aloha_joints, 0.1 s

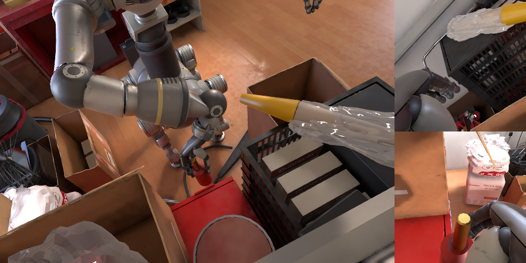R joints 117 23 -115 92 -111 95 32, 685 -159 802, 57 -11 -81, -54 -80 -27, 33, tips 13 15 104, 19 59 106, 3 62 106, -11 57 102, -24 56 92. L joints 39 49 27 142 62 -115 27, 494 336 997, 0 0 -100, -100 0 0, 81, tips 13 10 103, 18 -89 104, 3 -90 105, -11 -90 102, -24 -88 86. Torso joints 149. Camera 998 -222 1446, -55 16 -82, 51 84 -17
[0.681, 0.859, 0.472, 2.482, 1.088, -1.999, 0.475, 1.00, 0.013, 0.010, 0.103, 0.018, -0.089, 0.104, 0.003, -0.090, 0.105, -0.011, -0.090, 0.102, -0.024, -0.088, 0.086, 2.036, 0.408, -2.014, 1.606, -1.942, 1.655, 0.566, 0.41, 0.013, 0.015, 0.104, 0.019, 0.059, 0.106, 0.003, 0.062, 0.106, -0.011, 0.057, 0.102, -0.024, 0.056, 0.092, 0.149]

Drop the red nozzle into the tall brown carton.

[0.677, 0.857, 0.472, 2.482, 1.085, -1.998, 0.473, 1.00, 0.013, 0.010, 0.103, 0.018, -0.089, 0.104, 0.003, -0.090, 0.105, -0.011, -0.090, 0.102, -0.024, -0.088, 0.086, 2.062, 0.406, -2.037, 1.756, -1.984, 1.631, 0.571, 0.23, 0.014, 0.049, 0.092, 0.017, 0.040, 0.099, 0.003, 0.050, 0.102, -0.010, 0.052, 0.101, -0.023, 0.056, 0.092, 0.149]
